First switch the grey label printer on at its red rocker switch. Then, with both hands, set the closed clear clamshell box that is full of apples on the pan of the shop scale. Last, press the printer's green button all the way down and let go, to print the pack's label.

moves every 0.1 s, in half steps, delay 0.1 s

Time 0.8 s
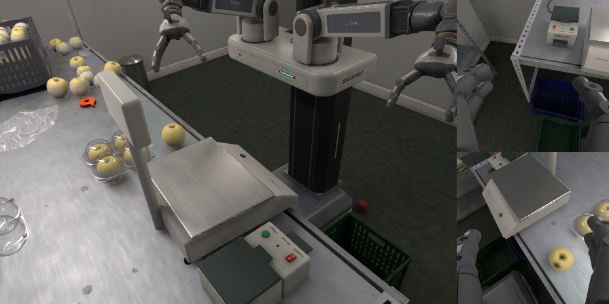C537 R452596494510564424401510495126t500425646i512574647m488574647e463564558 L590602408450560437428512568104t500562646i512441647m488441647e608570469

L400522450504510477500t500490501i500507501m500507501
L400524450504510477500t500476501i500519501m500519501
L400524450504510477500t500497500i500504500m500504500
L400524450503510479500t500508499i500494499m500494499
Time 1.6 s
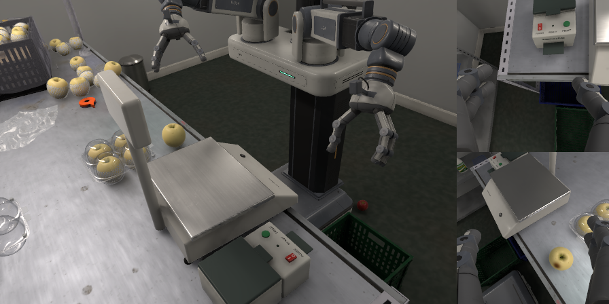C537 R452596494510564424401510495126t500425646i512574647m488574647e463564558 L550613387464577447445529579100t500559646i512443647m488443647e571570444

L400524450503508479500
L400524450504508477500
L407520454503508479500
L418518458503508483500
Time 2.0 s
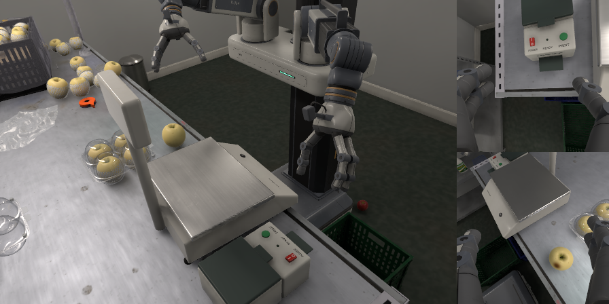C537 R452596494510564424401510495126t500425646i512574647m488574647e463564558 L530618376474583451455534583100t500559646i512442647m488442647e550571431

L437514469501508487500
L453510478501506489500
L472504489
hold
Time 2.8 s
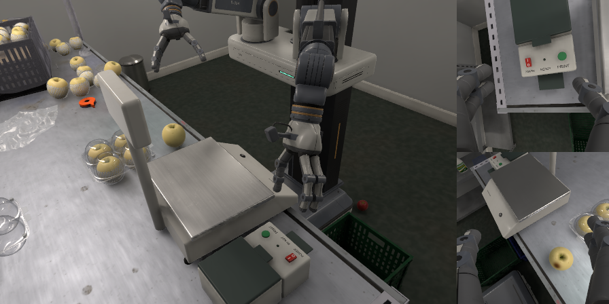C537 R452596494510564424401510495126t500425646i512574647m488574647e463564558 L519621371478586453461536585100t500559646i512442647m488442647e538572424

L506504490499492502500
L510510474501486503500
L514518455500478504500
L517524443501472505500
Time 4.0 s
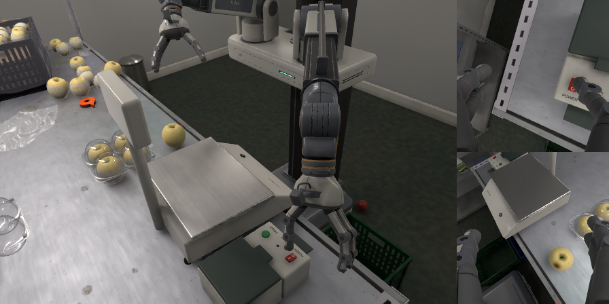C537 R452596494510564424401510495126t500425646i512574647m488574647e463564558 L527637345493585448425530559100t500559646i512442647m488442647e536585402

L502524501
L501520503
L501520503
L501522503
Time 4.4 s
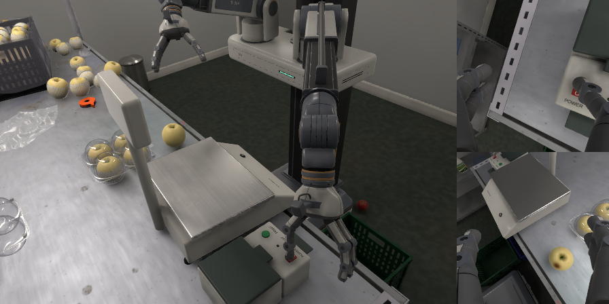C537 R452596494510564424401510495126t500425646i512574647m488574647e463564558 L527641344493585448425530559100t500559646i512442647m488442647e536589402

L501526503
L502528501
L503528499t500502500
L503524499t500504500
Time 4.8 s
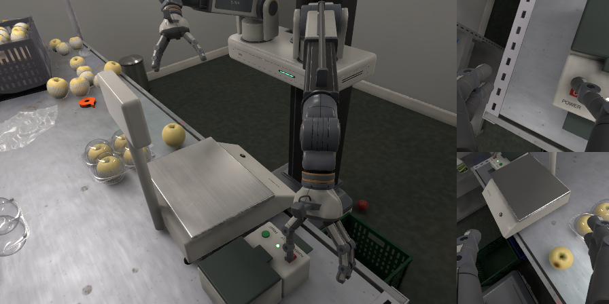C537 R452596494510564424401510495126t500425646i512574647m488574647e463564558 L527643345491585448424528559097t500556645i512442647m488442647e537590401

L504508498500500493500
L504490500t500505500
L502466504t500505500
L500446516t500504500
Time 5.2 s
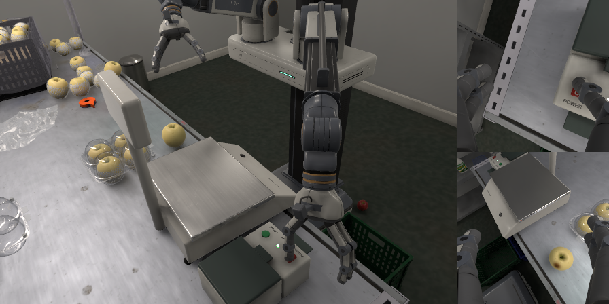C537 R452596494510564424401510495126t500425646i512574647m488574647e463564558 L527641345492586449425529559101t500560645i512442647m488442647e537588401

L496436539t500500501
L495438562t500498500
L492444574
L494450575
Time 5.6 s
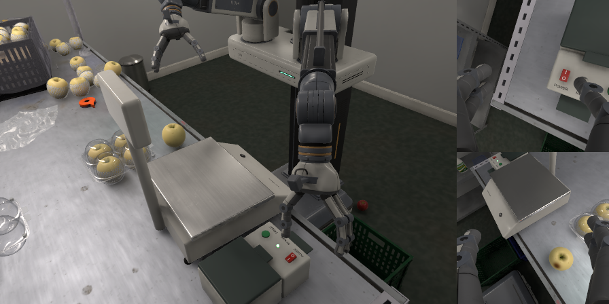C537 R452596494510564424401510495126t500425646i512574647m488574647e463564558 L526629355493585448425530559101t500560646i512442647m488442647e536579412

L494458563
L495468548
L497482526
hold
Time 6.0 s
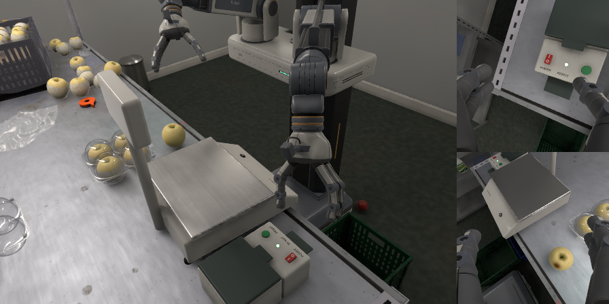C537 R452596494510564424401510495126t500425646i512574647m488574647e463564558 L525623365493585448425530559100t500559645i512442647m488442647e535574421

hold
L502498501
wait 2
L501496503
L501494505
hold
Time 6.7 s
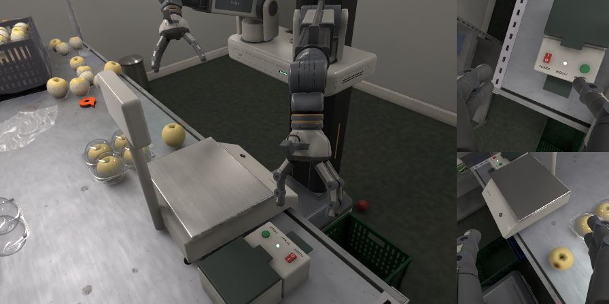C537 R452596494510564424401510495126t500425646i512574647m488574647e463564558 L525623365493585448425530559100t500559645i512442647m488442647e535573421

hold
hold
R490502501499504497500t500505500i500495500m500495500 L485496514503500502500t500505500i500495500m500495500
R478508501501506494500 L467496529506502506500t500507500i500493500m500493500
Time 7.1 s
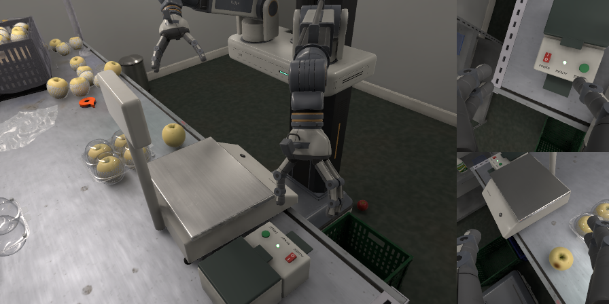C537 R451596494510564424401510496126t500426646i512572647m488572647e462564558 L524623366493586449425529559102t500560645i512441647m488441647e535573422

R465516501501510489500i500496500m500496500 L448496546509504508500
R458520501502512488500t500504500i500496500m500496500 L438496557512506511500
R449522501502516485500i500496500m500496500 L425494567515506513500
R444524500503518483500t500503500 L417494572517506514500
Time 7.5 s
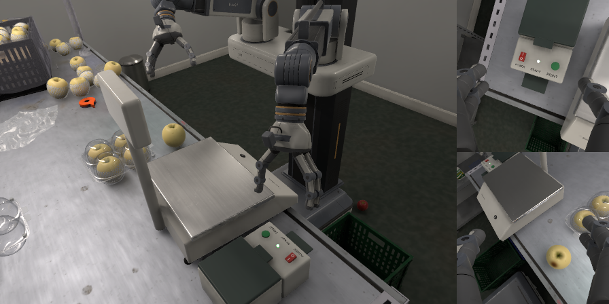C537 R443601493509564424402519504116t500432646i512566647m488566647e455567557 L512622376485589456425519564114t500566645i512436647m488436647e528572427

R441526498504518481500t500506502i500495501m500495501 L412494577519506515500
R441528498504518481500t500501500i500500499m500500499 L412496577519506515500
R441526498503518483500t500506501i500495501m500495501 L412496577519506515500
R442526501503518483500t500498498i500502499m500502499 L412496577519506515500
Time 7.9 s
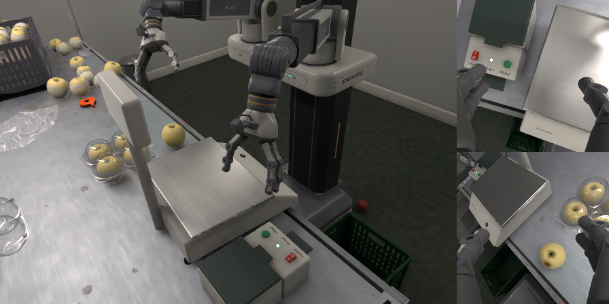C537 R431607493508565424406531517109t500436647i512563647m488563647e445571555 L494622391475591468427504568114t500566645i512436647m488436647e519570434

R443526499503518483500t500498499 L413496575519506515500
R443526499504518481500 L413496575519508515500
R441526498503518483500 L413496575519508515500
R441526498503518483500 L412496577519506515500
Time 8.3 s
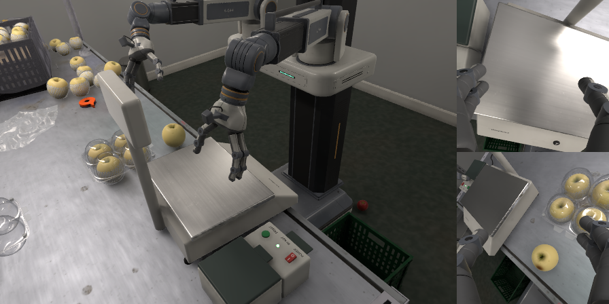C537 R419613492507566425414542529113t500435646i512564647m488564647e435575553 L475622407464591481431487571114t500566645i512436647m488436647e509570440

R443526499503518483500 L412498577517506514500
R444526498504518481500 L412498574516506516500
R443528499504518481500 L412496574518506517500
R443526499503518483500 L413496575519506515500
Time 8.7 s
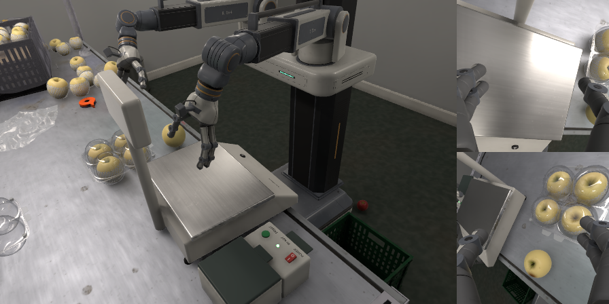C537 R407619491506567426424552540113t500435646i512564646m488564646e424579551 L457622422454588493435472571114t500566645i512436647m488436647e499571447

R443526499503518483500 L413496575517508514500
R443526499503518483500 L413496575516508516500
R441526498503518483500 L411494571516506516500
R442526497503518483500 L408496567519506515500
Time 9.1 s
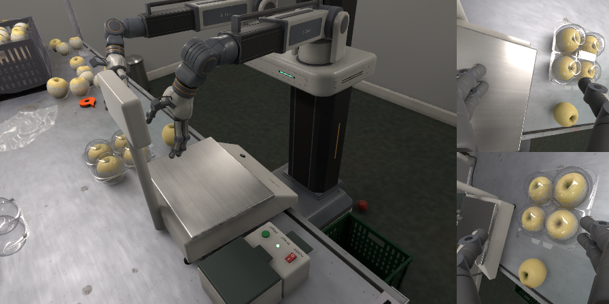C537 R395625491505568426437559550113t500435646i512564646m488564646e413583550 L438621436445583506442457570114t500566645i512436647m488436647e488573453

R442526497503518483500 L401500556521508516500
R443526499503518483500 L399506544522508517500
R449522501502516485500 L407514525523508516500
R459518499502514488500 L421520510520508514500
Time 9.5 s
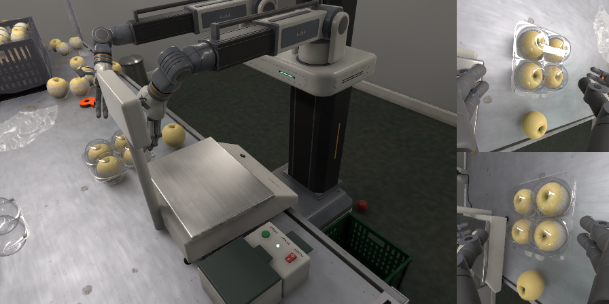C537 R383631490505568427451565558113t500435646i512564646m488564646e402588548 L418623446437575521451442565114t500566645i512436647m488436647e474579451

R470512499503510490500 L440520500516506512500
R478508501502506492500 L460518498511504509500
R487502502500504496500 L482510499506502506500
L496502500
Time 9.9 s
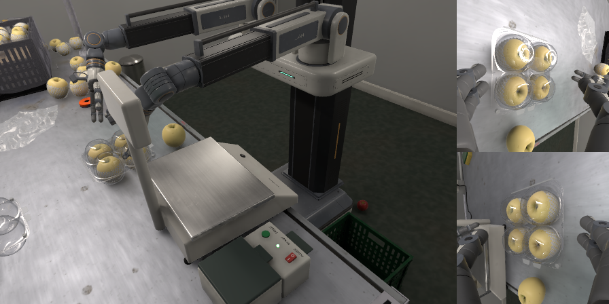C537 R378633490505569428458567561113t500435646i512564646m488564646e397589547 L408627446434569529457433561114t500566645i512436647m488436647e467585446

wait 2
R502498501
L502498501
hold
R503496502
R503494502
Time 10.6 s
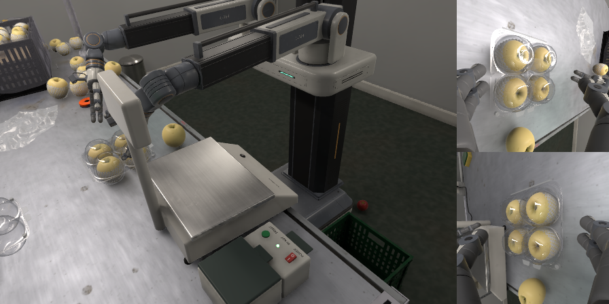C537 R378633490505569428458567561113t500435646i512564646m488564646e397589547 L408627445434569529457433561114t500566645i512436647m488436647e467585446

hold
hold
hold
R503512499498500499500t500506500i500495500m500495500
R505526496495498497500
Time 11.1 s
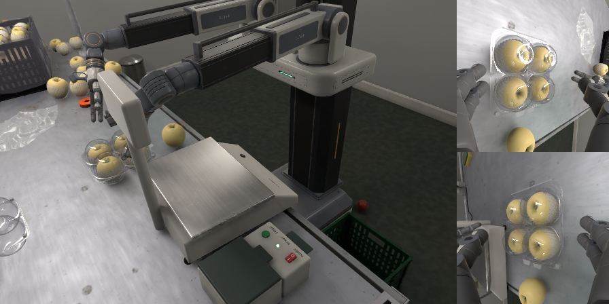C537 R378633490505569428458567561113t500435646i512564646m488564646e397590547 L408627445434569529457433561114t500566645i512436647m488436647e467585446

R507544492493498496500i500495500m500495500
R507552488491498495500i500495500m500495500
R511558485490498494500t500501500i500494500m500494500
R513554482490498494500t500502500i500494500m500494500
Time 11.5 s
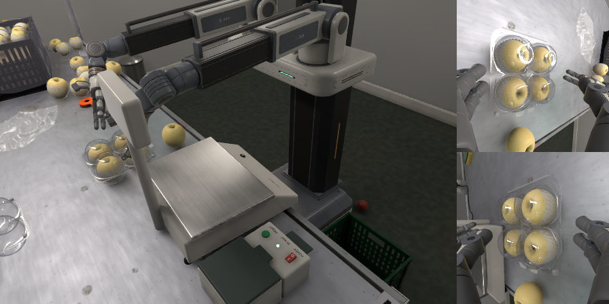C537 R379642488508565424459571557100t500440646i512558646m488558646e396601547 L408627445434569529457433561114t500566645i512436647m488436647e467585446

R517546478491500495500t500503500i500494500m500494500
R519538474495500497500t500503500i500494500m500494500
R520524472497500498500t500503500i500494500m500494500
R519516474497500498500t500504500i500494500m500494500
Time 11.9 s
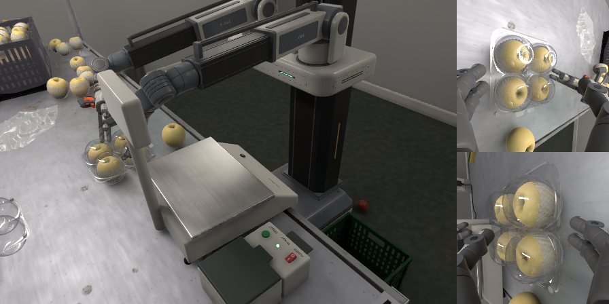C537 R382652483510561421461575553090t500443646i512551646m488551646e398610544 L408627445434569529457433561114t500566645i512436647m488436647e467585446

R516508479t500504500i500494500m500494500
R513504485t500504499i500499500m500494500
R509500492t500504499m500495500
Rt500505500m500495500
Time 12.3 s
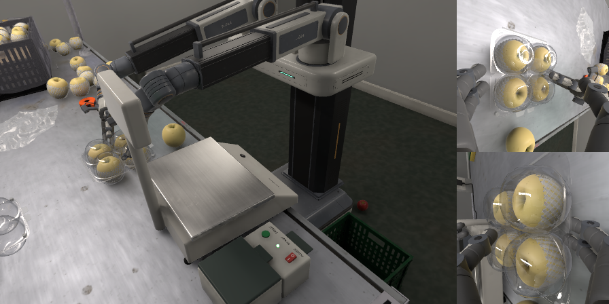C537 R385654479511560420462576552080t500448645i512547646m488544646e400612541 L408627445434569529457433561114t500566645i512436647m488436647e467585446

Rt500505500m500499500
Rt500505500
Rt500504500
Rt500504500
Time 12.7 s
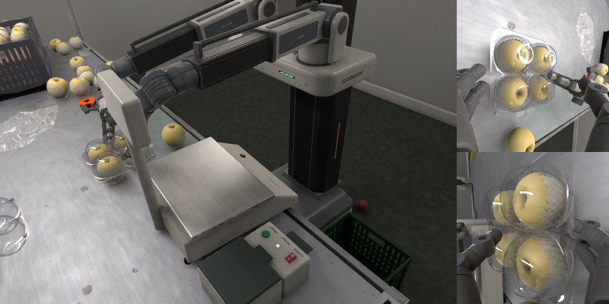C537 R386654479511560421462576552073t500455645i512547646m488543646e400612541 L408627445434569529457433561114t500566645i512436647m488436647e467585446

Rt500505500
Rt500505500
Rt500505500
Rt500502500i500497500m500497500
Rt500505500i500494500m500494500
R501498503t500508499i500492500m500491500
R498498508t500509499 L498498508
R491496516t500510499i500493500m500491499 L494500515
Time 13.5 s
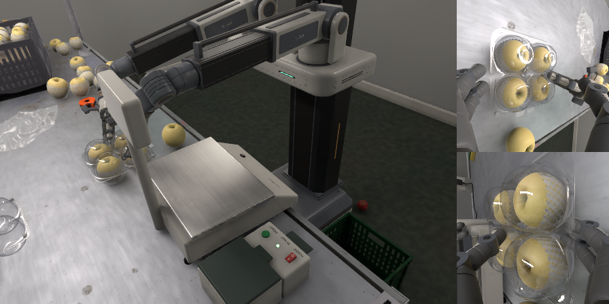C537 R385654479511560420462576552067t500459645i512545646m488541647e400612541 L408627445434569529457433561114t500566645i512436647m488436647e467585446

R485496526t500511499 L489504524
R476496537i500494500 L485508531500498500500
R472496544m500495500 L484516532
R471496546 L483524530
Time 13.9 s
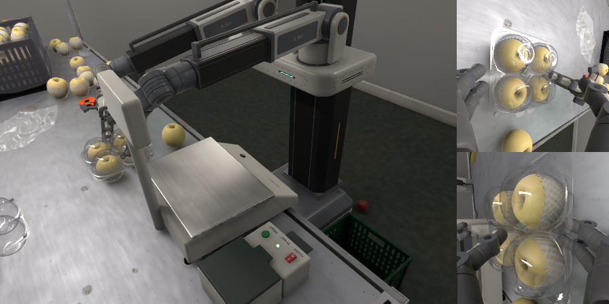C537 R381654485511559420462577552065t500459645i512544647m488539646e396612546 L405629451434569529457433561114t500566645i512436647m488436647e465587451

R474496541 L488526521
R480496530 L494522515
R489498519 L499512506
L501504503
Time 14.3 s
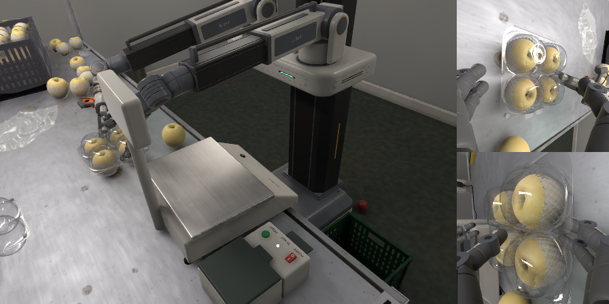C537 R377654490511559420462577552065t500459645i512544647m488539646e392612551 L403634454434569529457433561114t500566645i512436647m488436647e463591454

L502498501
hold
hold
hold
L500508504503500502500t500492500i500505500m500505500
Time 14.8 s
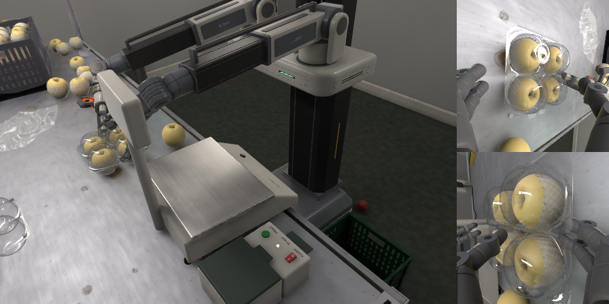C537 R377654491511559420462577552065t500459645i512544647m488539647e392612552 L403634454434569529457433561114t500566645i512436647m488436647e463591454

L498524508505498503500
L494540510507498504500t500494500
L492550514508500507500i500505500m500505500
L490552517509500508500i500505500m500505500
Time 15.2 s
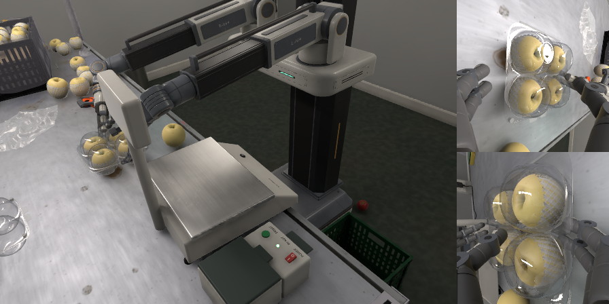C537 R377654491511559420462577552065t500459645i512544647m488539647e392612552 L402642456431566531458429557101t500559645i512441647m488441647e463599454

L488552521509500508500t500499500i500505500m500505500
L485542526509500505500t500498500i500505500m500505500
L481532529507500504500t500497500i500505500m500505500
L481522529t500496500i500505500m500505500
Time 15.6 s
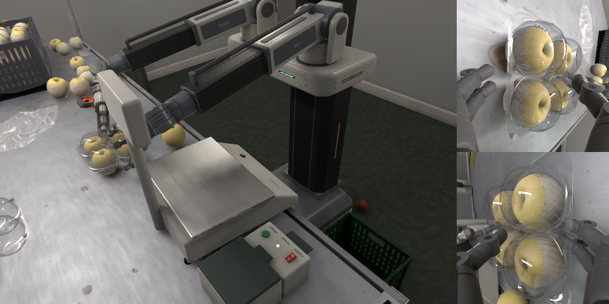C537 R377654491511559420462577552065t500459645i512544647m488539647e392612552 L398651460429561535461424553093t500557645i512447647m488447647e461610456

L484514528t500496500i500505500m500505500
L487508523502500501500t500496500i500505500m500505500
L491504516t500496500i500505500m500505500
L495500509t500496500i500505500m500505500
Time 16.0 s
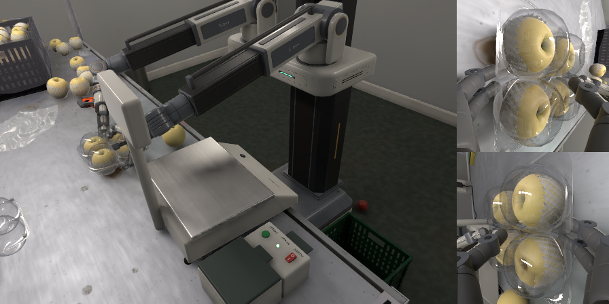C537 R377654491511559420462577552065t500459645i512544647m488539647e392612552 L395654465428560536462423552083t500552645i512453647m488453647e459613459

Lt500496500i500505500m500501500
Lt500496500i500505500
R502496501 Lt500496500i500505500
Lt500501500i500505500m500501500
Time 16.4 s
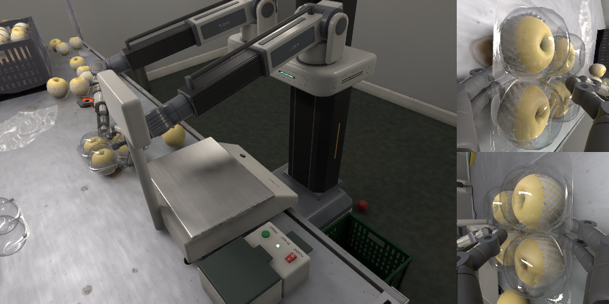C537 R377654491511559420462577552065t500459645i512544647m488539647e392612552 L395654465428560536462423552077t500549645i512459647m488452646e458613459

Li500505500m500501500
Li500505500
Lt500496500i500501500m500502500
Lt500492500i500504499m500505500
Lt500489500i500506499m500508500
Li500507499
Lt500490499i500509499m500509500
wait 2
Lt500491500
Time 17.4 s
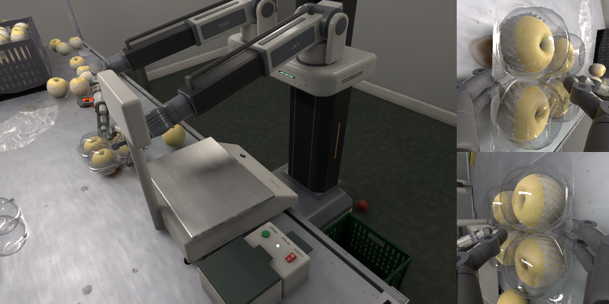C537 R377654491511559420462577552065t500460645i512544647m488539647e392612552 L395654465428560536462423552073t500547645i512461646m488453646e458613459

R502490501 L501490503
R502478501 L501478503
R504460500 L504460500
R510440499t500508499i500492499m500492499 L511440497i500508500m500509500
R524430491 L525428489
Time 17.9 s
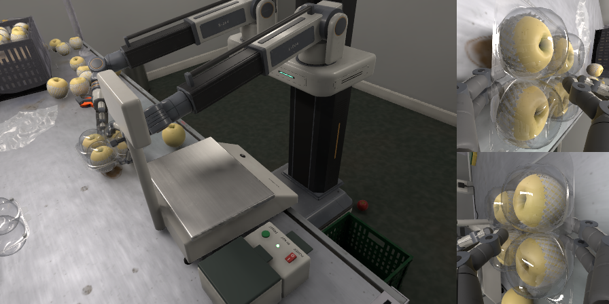C537 R377648491511559420462577552064t500461645i512545647m488540647e393607552 L395648465428560536462423551072t500546645i512461646m488453646e459608459

R544428479502498501500 L544426479
R563432467 L565432468497498501500
R577436459 L578436460
R585440456 L586438455
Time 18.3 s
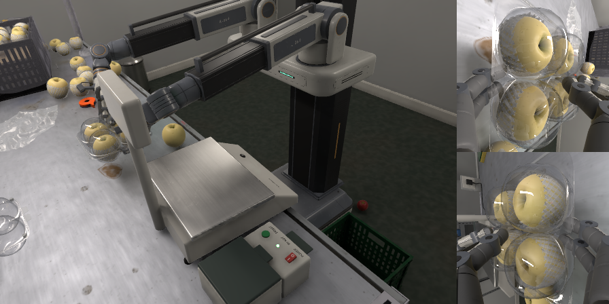C537 R388635485512559420462577552064t500461645i512545646m488540646e403596547 L407635459428559535462423551072t500545645i512460647m488453646e470597455

R588442456500498500500 L589440454500498500500
R589446454 L590444455
R590448452502498501500 L590448455
R592454451 L592452451
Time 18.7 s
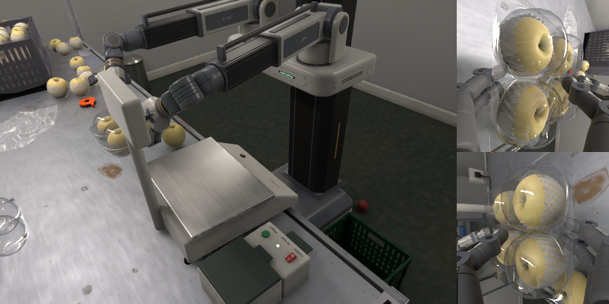C537 R406625475513559420462577551064t500461645i512545646m488539646e418587540 L424624450427559535462423551071t500545645i512460647m488453646e486588448

R592458449501498503500 L593458450498498499500
R593468447 L594466448
R594476445502498501500 L594476448
R595484444 L595484444
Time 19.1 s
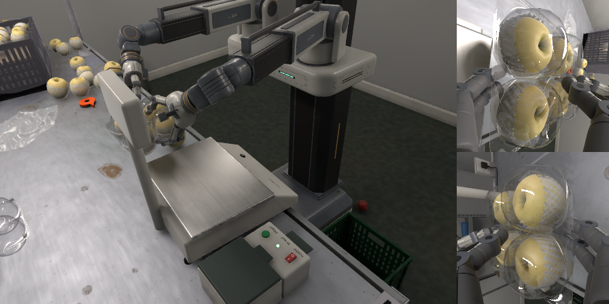C537 R424619464513559421461577551064t500461645i512545646m488539646e434582531 L443618439427559534461423550071t500545645i512460647m488453646e502583440

R592490440502498501500 L592488440
R591492434 L590492436
R586494430 L585494431
R584496426 L581496427
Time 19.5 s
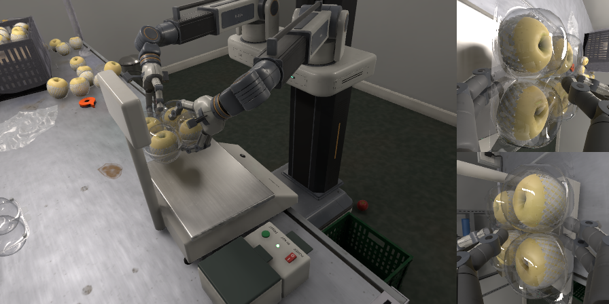C537 R442618451514559421461577551064t500461645i512545646m488540646e449581520 L461617426427559534461423550071t500545645i512460647m488453646e516582429

R580498424 L577498422
R570502422 L566500420
R554502422502502501500 L550500420
R534508432 L533508431
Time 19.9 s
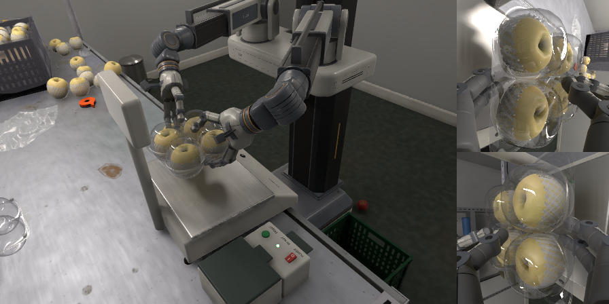C537 R456618435514560421461577551064t500461645i512545646m488540646e460582506 L475618410427559534461423550071t500544645i512460647m488453646e527583414

R518520448 L516520447
R508528470 L506528469
R503528490 L501528489
R502522501 L500522500
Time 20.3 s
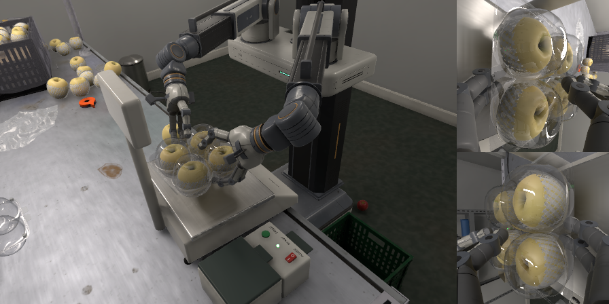C537 R459624427513559421461577551064t500461645i512545646m488540646e461587499 L478624401427559534461423550071t500544645i512460647m488453646e529588406

R501514503 L500514504
R501508503 L501506503
R501504503 L501504503
hold
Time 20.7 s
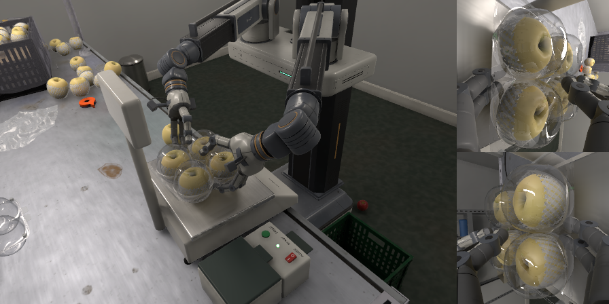C537 R459627427513559421461577551064t500461645i512545646m488540646e461589499 L478627401427559534461423550071t500545645i512460647m488453646e529590406

R500498504 L500498504t500494500i500510499m500509500
hold
hold
hold
